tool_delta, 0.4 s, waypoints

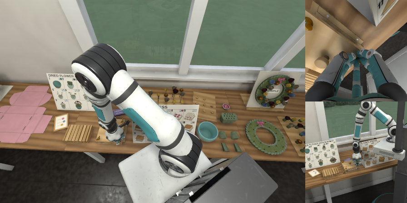R -229 865 311, 0 100 0, -31 0 -95, 7, tips 0 -9 147, 14 -4 146, 9 13 146, -5 10 147, -7 -1 147. Base. Camera 943, 0 82 58, 100 0 0

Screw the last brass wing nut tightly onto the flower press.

R505496502500500585493t500514491i484507490m490484489r511482486l519504487 B500500500
